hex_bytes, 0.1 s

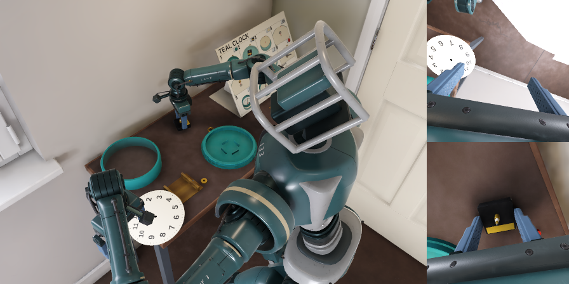R -138 1070 1103, 1 100 0, -42 0 91, 55. L -228 854 474, 0 100 0, -58 0 -81, 110. Base. Camera 1093, -1 74 68, 100 1 0

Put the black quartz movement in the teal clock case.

7FC7F77A080080080E9BE800800800800800800000800800800
